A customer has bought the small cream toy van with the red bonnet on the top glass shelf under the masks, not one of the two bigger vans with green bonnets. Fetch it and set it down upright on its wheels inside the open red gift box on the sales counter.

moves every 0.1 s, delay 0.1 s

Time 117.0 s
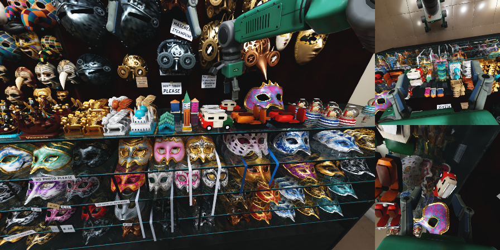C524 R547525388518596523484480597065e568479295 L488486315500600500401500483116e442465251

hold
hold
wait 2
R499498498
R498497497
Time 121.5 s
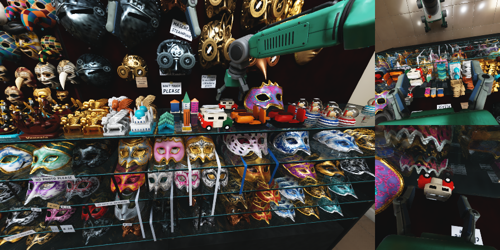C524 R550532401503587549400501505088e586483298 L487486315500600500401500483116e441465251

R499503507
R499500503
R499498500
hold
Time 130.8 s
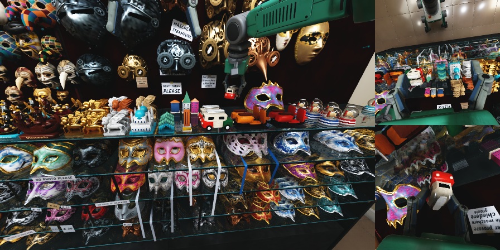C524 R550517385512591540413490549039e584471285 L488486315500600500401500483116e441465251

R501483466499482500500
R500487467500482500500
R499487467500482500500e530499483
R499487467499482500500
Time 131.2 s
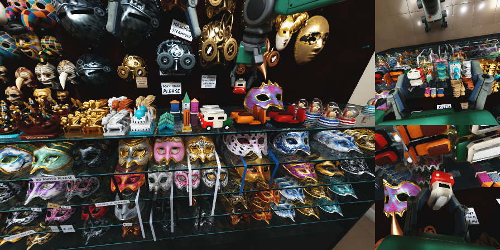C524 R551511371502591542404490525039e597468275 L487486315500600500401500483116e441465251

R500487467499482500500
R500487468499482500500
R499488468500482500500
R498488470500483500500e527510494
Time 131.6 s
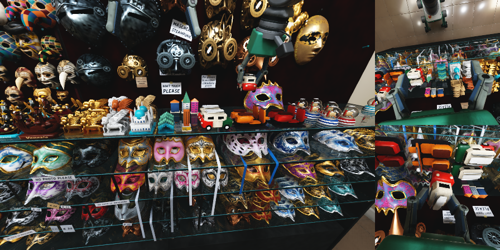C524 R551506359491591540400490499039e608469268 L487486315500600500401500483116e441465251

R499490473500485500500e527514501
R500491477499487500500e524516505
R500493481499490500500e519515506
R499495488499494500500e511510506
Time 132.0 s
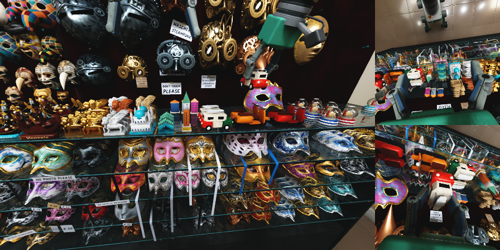C524 R551502348483591538403490479039e618474268 L487486315500600500401500483116e441465251

hold
hold
R498498499
hold
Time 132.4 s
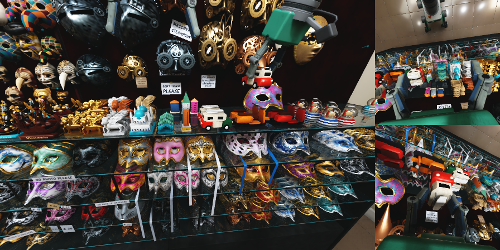C524 R551502347481591536404490476039e618475269 L487486315500600500401500483116e441465251

hold
B497502503
B489509512
B478519525
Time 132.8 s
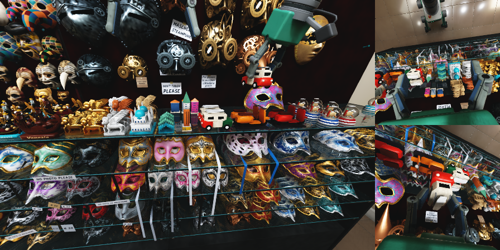C524 R551502347481591536404490476039e617475268 L487486315499600499401499483116e439465250

R495496495501500499500 B467529538
R490494493 B458536547
B453540552
B452540553
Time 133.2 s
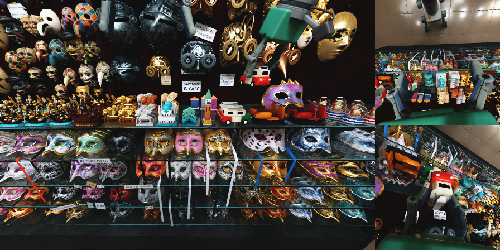C524 R549502346482591537403491475039e615474268 L485486314500600500401500483116e437464249

B456536550
B462530543
B472522532
B483513519
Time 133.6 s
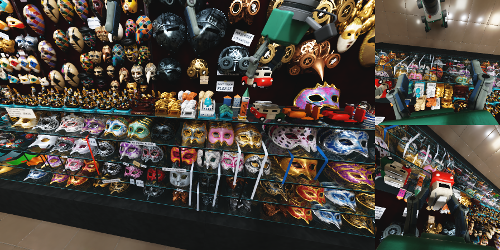C524 R552501347483591537403492476039e621475270 L488486315501600500401501483116e444465253

B494507510
B499512515
B500526529
B499542546
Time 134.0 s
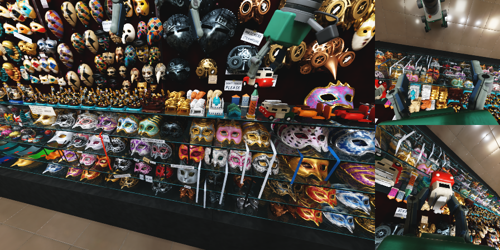C524 R552503347480591536404489476039e616475268 L488486315498600499401498483116e438465251

B497555559
B496563568
B496566572
R495496496 B496562571
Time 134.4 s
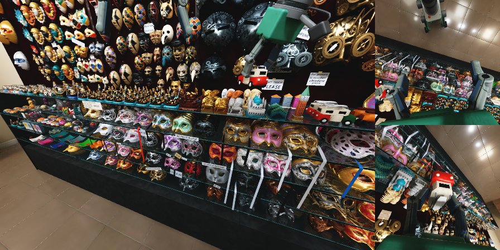C524 R548502346482591537403491476039e614473268 L484486314500600500401500483116e435464249

B496554565
B496543554
B497531540
B498517523
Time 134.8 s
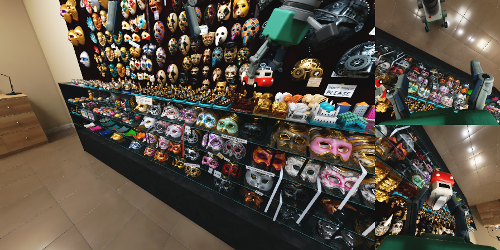C524 R552501347483591537403492476039e623475269 L488486315501600500401501483116e445465252

B501508512
B508509515
R504500500500500501500 B516519528
R494499501 B524531544
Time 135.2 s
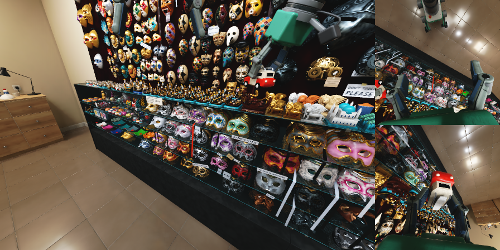C524 R553502347480591537404489476039e617476270 L489486315499600500401499483116e440466253

B530541558
B535547567
B538550573
B539550576
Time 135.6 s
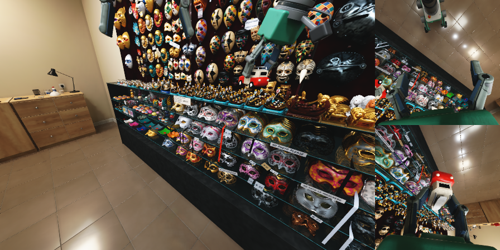C524 R548502346482591537403491476039e614474269 L484486315500600500401500483116e436464250

B537547574
B533541567
B528534557
B522526544
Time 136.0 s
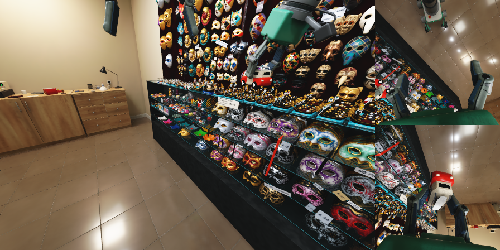C524 R551502346482591537403491476039e620475268 L487486315501600500401501483116e442465251

B515518529
B507509514
B507503511
B516503520
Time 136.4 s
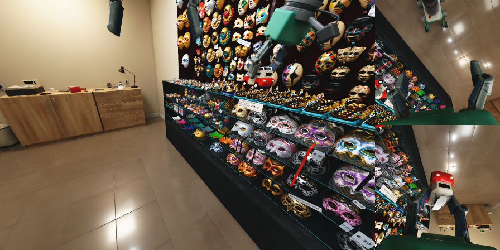C524 R552502347482591537403491476039e621475269 L488486315500600500401500483116e444465252

B530506535
B542510549
B552513561
B560515570
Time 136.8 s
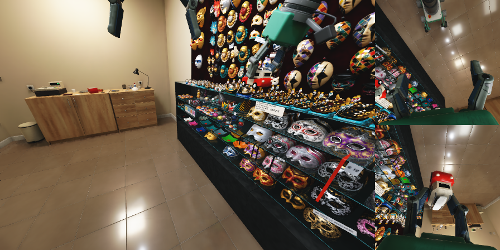C524 R551503347481591537404489476039e616475269 L487486315499600500401499483116e438465252

B563516574
B564516576
B563515575
B558513570
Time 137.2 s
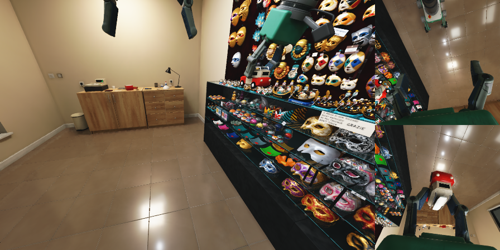C524 R550502347482591537403491476039e617475268 L486486315500600500401500483116e439465251

B551511562
B541508550
B530506536
B517503521
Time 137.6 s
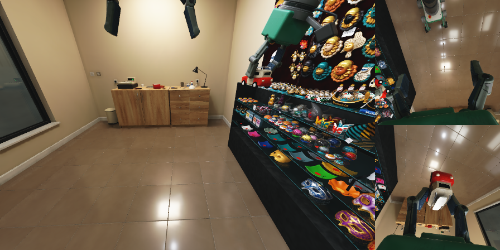C524 R551502346482591536403491476039e619475267 L487486314500600499401500483116e441465250

hold
hold
hold
hold
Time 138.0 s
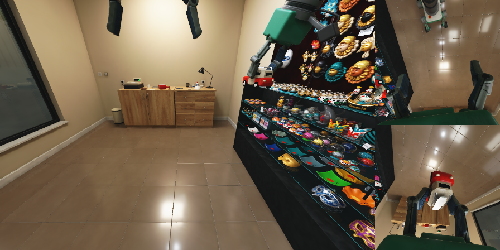C524 R552502346481591537404490476039e619475269 L488486314500600500401500483116e441465252

hold
hold
hold
hold
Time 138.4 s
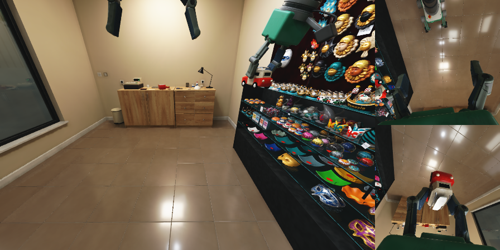C524 R551502347481591537404490476039e619475269 L487486315500600500401500483116e441465251

hold
hold
hold
B502500500
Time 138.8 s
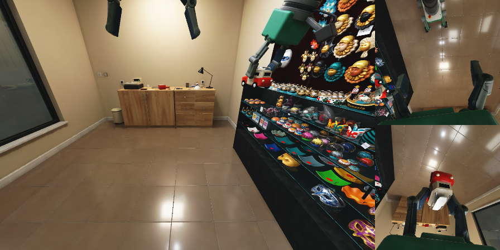C524 R551502347481591537404490476039e619475269 L487486315500600500401500483116e441465251

B505501500
B509502500
B513502500
B518502499
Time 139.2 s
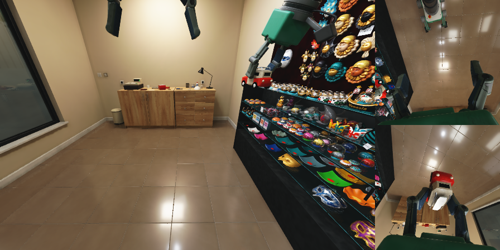C524 R551502347481591537404490476039e618475269 L487486315500600500401500483116e440465252

B522503499
B526504499
B529505500
B533505499
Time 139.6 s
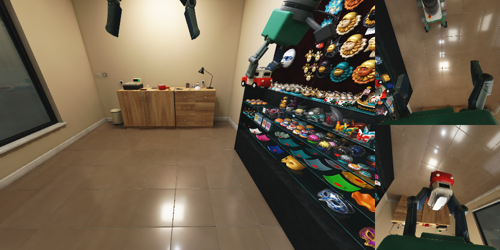C524 R551502347481591537404490476039e618475269 L487486315500600500401500483116e440465252

B537505499
B541506499
B545507499
B548507499
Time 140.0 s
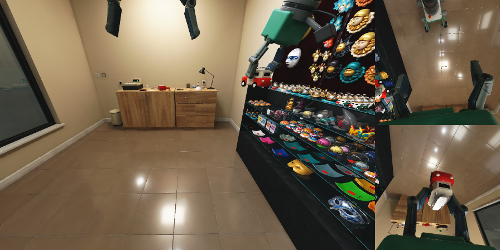C524 R551502347481591537404490476039e618475269 L487486315500600500401500483116e440465252

B550507499
B553508499
B557509498
B561509498
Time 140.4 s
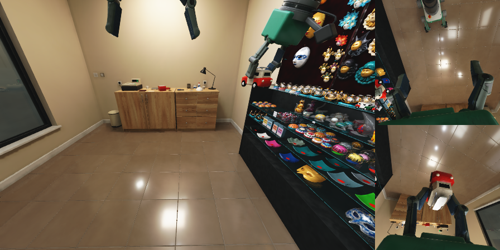C524 R551502347481591537404490476039e618475269 L487486315500600500401500483116e440465252

B563509498
B565510499
B567510499
B569510498
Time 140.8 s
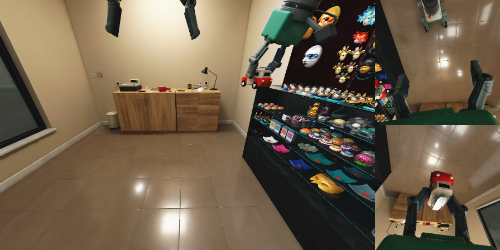C524 R551502347481591537404490476039e618475269 L487486315500600500401500483116e440465251

B571510498
B574511498
B575511498
B576512498
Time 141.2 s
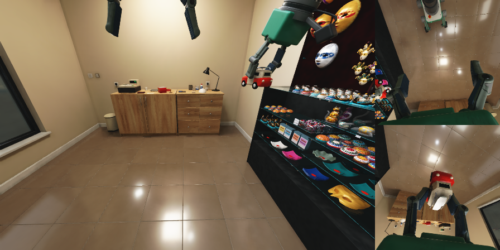C524 R551502347481591537404490476039e618475269 L487486315500600500401500483116e441465251

B577512498
B579512498
B579511498
B579512498
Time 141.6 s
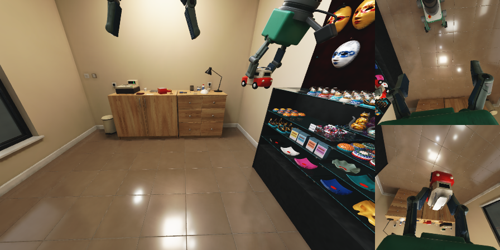C524 R551502347482591537404490476039e619475269 L487486315500600500401500483116e441465251

B579512498
B580512498
B580511498
B579512498
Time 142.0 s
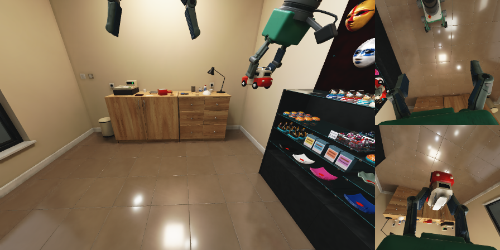C524 R551502347481591537404490476039e619475269 L487486315500600500401500483116e441465251

B579512498
B578512498
B577511498
B576511498
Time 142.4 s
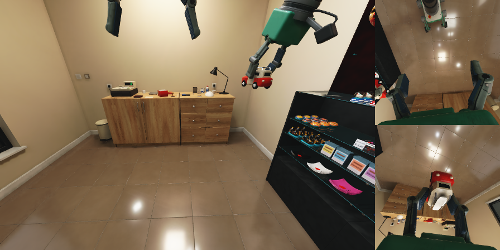C524 R551502347481591537404490476039e619475268 L487486315500600500401500483116e441465251

B574511498
B573511498
B571511499
B569510499
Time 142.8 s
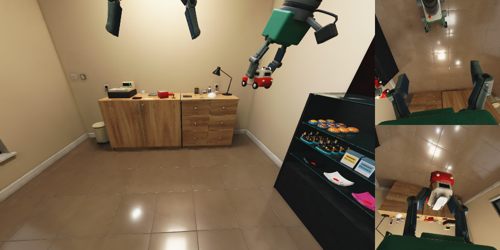C524 R551502347481591537404490476039e619475269 L487486315500600500401500483116e441465251

B566510498
B563509498
B561509498
B559509499
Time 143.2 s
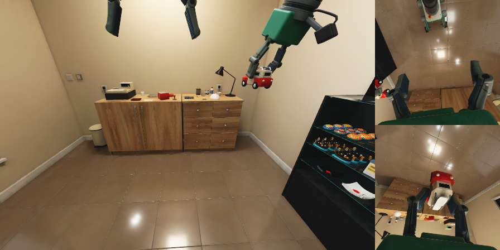C524 R551502347482591537404490476039e619475268 L487486315500600500401500483116e441465251

B557509499
B553508499
B550507499
B546507499
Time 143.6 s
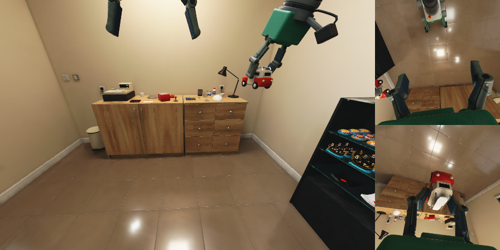C524 R551502347482591537403490476039e619475268 L487486315500600500401500483116e441465251

B543506499
B539506499
B535505499
B531505499
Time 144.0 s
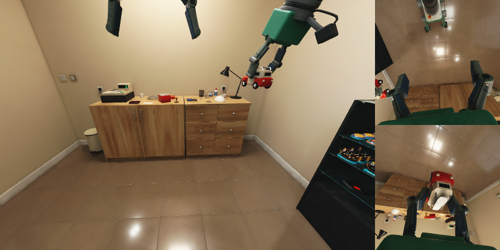C524 R552502347481591537404490476039e619475268 L487486315500600500401500483116e441465251

B528504499
B524504499
B520503499
B516502500
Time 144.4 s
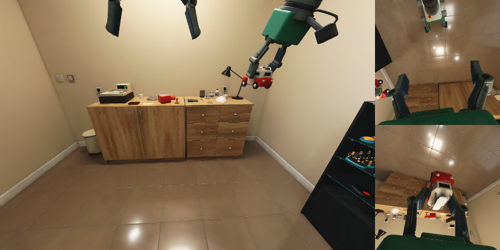C524 R551502347481591537404490476039e619475268 L487486315500600500401500483116e441465251

B512501500
B508501500
hold
B502501500
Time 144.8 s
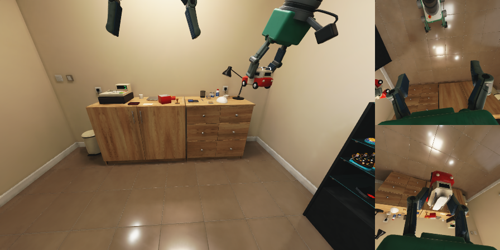C524 R552502347481591537404490476039e619475268 L487486315500600500401500483116e441465251

B504501500
B508502499
B513503499
B517504499
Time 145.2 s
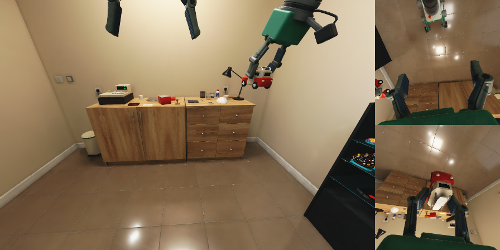C524 R551502347481591537404490476039e618475269 L487486315500600500401500483116e440465252

B521505499
B525506499
B528507499
B532507498
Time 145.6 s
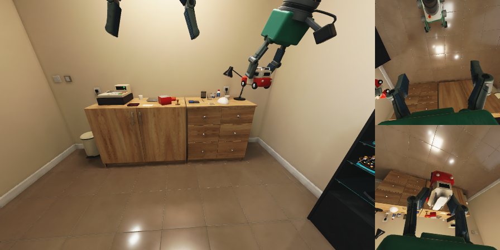C524 R551502347481591537404490476039e618475269 L487486315500600500401500483116e440465252

B536508498
B540509498
B543510498
B546510498
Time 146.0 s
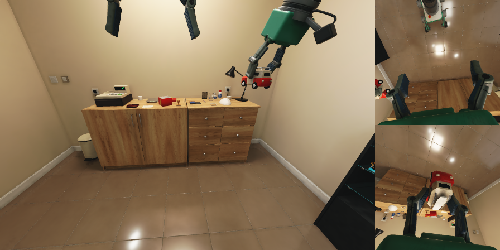C524 R551502347481591537404490476039e618475269 L487486315500600500401500483116e440465252

B549511497
B553512497
B556513497
B559514497
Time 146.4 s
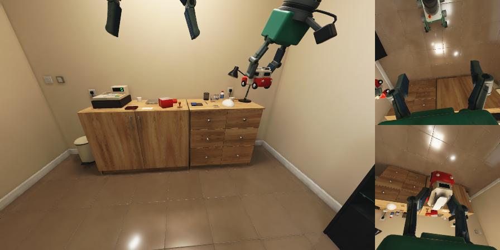C524 R551502347481591537404490476039e618475269 L487486315500600500401500483116e440465252

B561514497
B564515497
B566515497
B568516497
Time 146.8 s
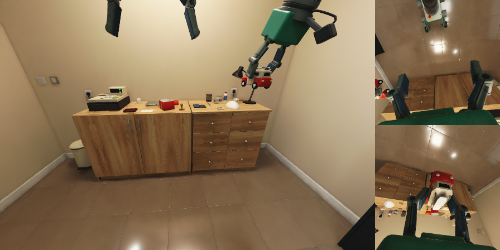C524 R551502347481591537404490476039e618475269 L487486315500600500401500483116e440465251

B570516496
B572516496
B573516496
B574517497
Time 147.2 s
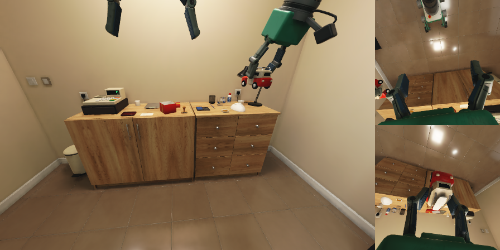C524 R551502347481591537404490476039e619475269 L487486315500600500401500483116e441465251

B576518496
B577518496
B578518496
B579518496
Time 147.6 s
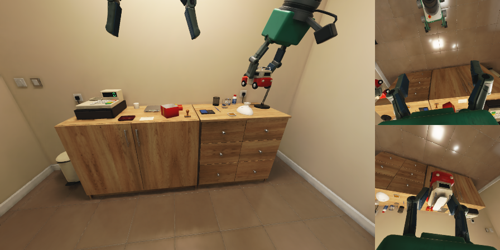C524 R551502347481591537404490476039e618475269 L487486315500600500401500483116e441465251

B579518496
B579518496
B578518496
B578517496
